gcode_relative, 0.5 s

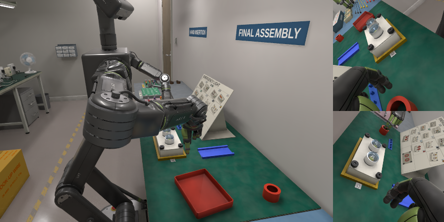R 291 -250 153, 1 1 -100, 28 96 1, 51, tips 15 14 124, 24 80 125, 6 80 125, -10 40 66, -22 39 60. L 305 307 67, -1 0 -100, 2 100 0, 68, tips 15 -5 125, 24 -88 125, 6 -89 125, -10 -40 66, -22 -39 59. Base. Camera 93 -901 564, 17 92 -37, 98 -18 -1

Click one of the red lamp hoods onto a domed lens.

T1 G91 G1 X6.8 Y-49.3 Z-0.5 A-0.2 B0.2 C-0.1 S51.3
T2 G91 G1 X0.0 Y0.0 Z0.0 A0.0 B0.0 C0.0 S68.1
